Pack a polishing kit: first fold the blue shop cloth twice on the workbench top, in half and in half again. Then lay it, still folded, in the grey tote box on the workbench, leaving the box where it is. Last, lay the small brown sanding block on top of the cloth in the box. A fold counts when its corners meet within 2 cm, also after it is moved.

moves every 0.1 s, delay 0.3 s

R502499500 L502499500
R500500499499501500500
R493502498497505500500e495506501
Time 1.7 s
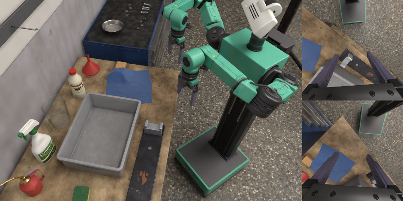C550 R536719509500600500556500417080e576667568 L543715433500600500556500417080e601663387

R481507496495511500500e486513501
R468514493492518499500e477520500
R457524491491524498500e470525497
R451534490493528497500e465528493
R451544490497530496500e461530488 L501500499
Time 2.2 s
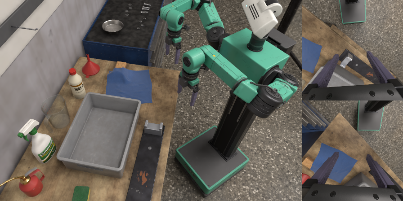C550 R530721507501600494546495411080e573670569 L543715433500600500556500417080e601663387

R454550490501530496500e461526484
R458553492505527497500e462520479
R465550496508523499500
R472542499509519501500
R479531501508514503500e481507483 Le499501501
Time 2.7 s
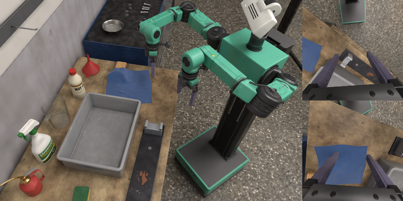C550 R505743502503599487496487401080e555684564 L543715433500600500556500417080e601663387

R487518502506508503500
R495505502
R501501501501501501500
hold
hold
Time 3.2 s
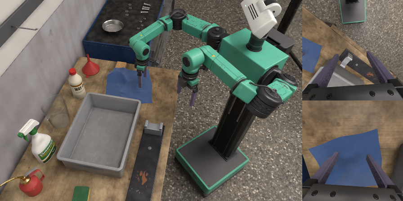C550 R493761502501600500471500404080e542689554 L543715433500600500556500417080e602663387

hold
hold
hold
R503498499
hold
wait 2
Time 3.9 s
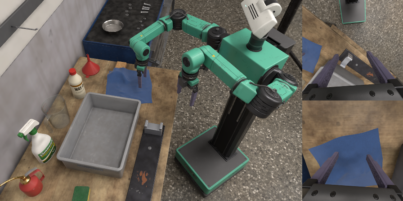C550 R493761502500600500470500405080e542689554 L543715433500600500556500417080e601663387

R501508500
R501518500
R501527500
R502530500500500501500
R502527500
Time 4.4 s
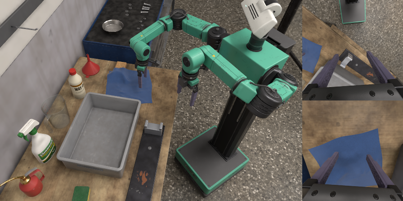C550 R493762502500600500470500405080e542690554 L543715433500600500556500417080e601663387

R501519500
R501509500
R502502500
hold
hold
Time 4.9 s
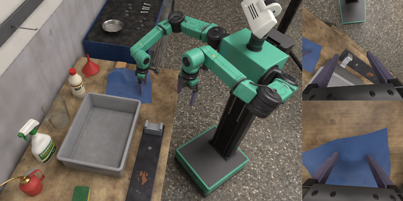C550 R493776502500600500470500405080e540692552 L543715433500600500556500417080e601663387

R501499500
hold
R501500500
hold
hold
R502500500
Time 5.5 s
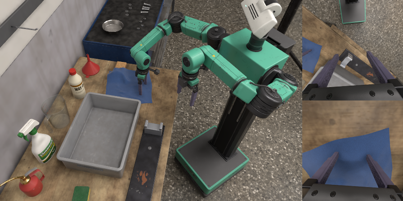C550 R493777502500600500470500405080e540692552 L543715433500600500556500417080e601663387

R503500499
R510500497
R518500494500500500497
R524500493
R527500492
R528501492
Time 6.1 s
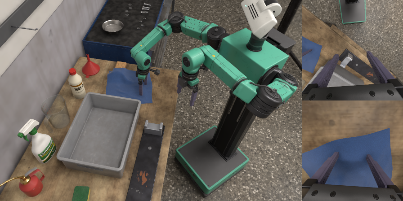C550 R494777502500600500470500405080e540692552 L543715433500600500556500417080e601663387

R527501492
R527501491
R527501491
R527501492
R527501492
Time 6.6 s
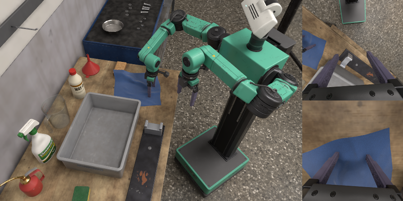C550 R507777498499600500470500405077e543691555 L543715433500600500556500417080e601663387

R527501492
R527501492
R527501492
R527501492
R525501492
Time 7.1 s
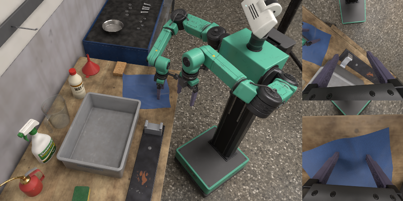C550 R520777494499600500470500404077e545691556 L543715433500600500556500417080e601663387

R521501493
R513501496
hold
hold
hold
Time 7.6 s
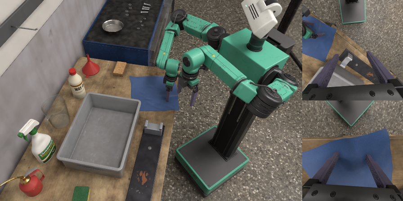C550 R533777490499600500470500405077e544692556 L543715433500600500556500417080e601663387

hold
R501490500 L501500500
R499479503500503500493 L499503503501498500494
R492474512500512500496 L491514513506489498500
R484477521500522500489 L481527524510480495487
R477483529500529500500 L474536532513475493500
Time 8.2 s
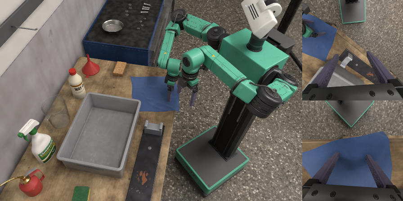C550 R534775490500600500470500405077e545691556 L542715433500600500556500417080e601663387

R474487532500532500487 L470539536515473493493
R475489532500533500500 L470540536515472494500
R476489531500533500493 L471540535515471494493e483526520
R476489531500533500500 L471540535516471494500
R476490532500532501494 L471540535516471495494
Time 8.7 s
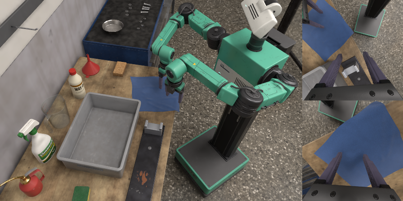C550 R523765503500600500430500428060e554686564 L530732447507597522584506446060e591672394

R478492530501530501500 L472539533514473495500
R480496526501527500500e502503502 L475537529512476495500
R487506517500518500500 L483534520509483497500
R494516509500509501500 L491532511505490499500
R499525503501504501500 L497531503
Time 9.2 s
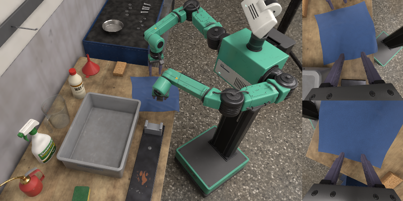C550 R510760519500600500402500479047e561683567 L515753465500587549600502495047e583688406

R501528500 L500530500
R501526500 L501527499
R501521500 L502522500
R502512500 L502512500
hold
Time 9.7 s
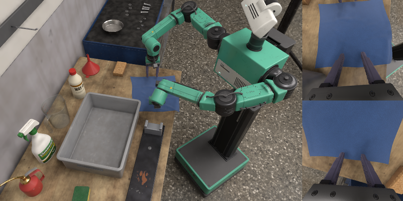C550 R507772523500600501400500492047e559685566 L511770470496584554600500507047e582700415

R502499500 L502499499
hold
hold
hold
hold
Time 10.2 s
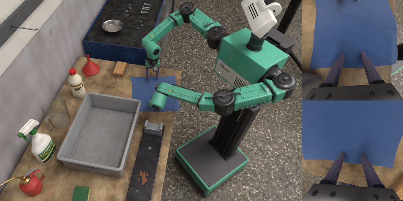C550 R507776523499600500400500492047e557686565 L511775470496584554600500508047e582703417

L503498500
hold
L503498499
hold
hold
hold
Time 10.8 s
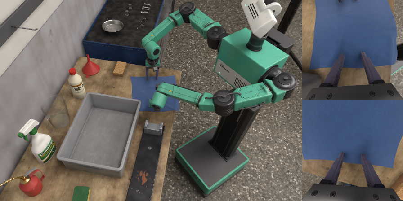C550 R507776523500600500400500492047e557686565 L511775470496584554600500508047e582703417

R501500499
R501501499 L502500501
R501502500 L502501501
R502503500
R502503500
R502503500500500500497 L502500501
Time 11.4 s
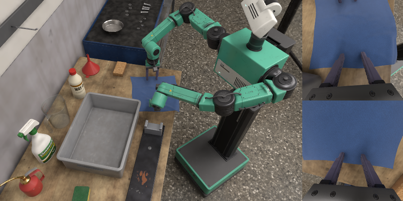C550 R506777523499600500400499492047e557686565 L511775470496584554600500508047e582703417

L502501501
hold
L501500500
L501501501
hold
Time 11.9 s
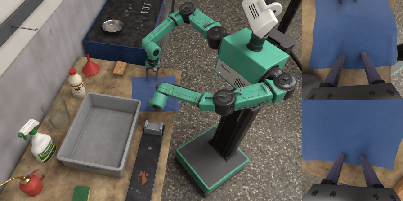C550 R507777523500600500400500492044e556686565 L511776470496584554600500508047e582703418

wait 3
L501500501
L501501501
hold
R501502500 L501501500500500500497
R501502500500500500503 L501501501500500500496
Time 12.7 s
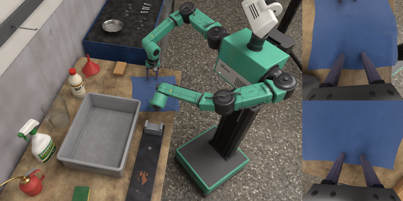C550 R507777523500600500400500492044e556686565 L511776471496584554600500508047e582704419

L501501501500500500508
L501501500500499500503
R501503500
R501503500500500500497
hold
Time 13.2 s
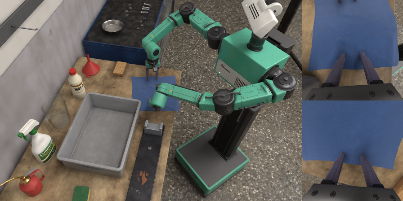C550 R507777523500600500400500492047e556686565 L511776471496584554600500508043e582704419

hold
hold
hold
hold
L501502500
